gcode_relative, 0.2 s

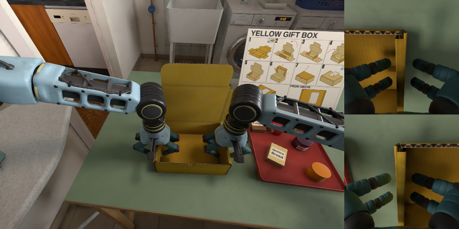R 400 -151 29, 1 1 -100, 0 100 1, 30, tips 19 -23 109, 19 23 109, -19 23 108, -19 -23 109. L 400 60 28, 1 0 -100, 0 100 0, 31, tips 19 24 110, 19 -23 109, -19 -23 110, -19 23 109. Base. Head 2 47. Camera 134 2 493, 68 3 -73, 4 -100 0

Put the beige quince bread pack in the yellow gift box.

T1 G91 G1 X0.2 Y-2.3 Z38.4 A0.0 B0.0 C0.0 S36.8
T2 G91 G1 X0.1 Y1.8 Z38.4 A0.0 B0.0 C0.0 S36.5
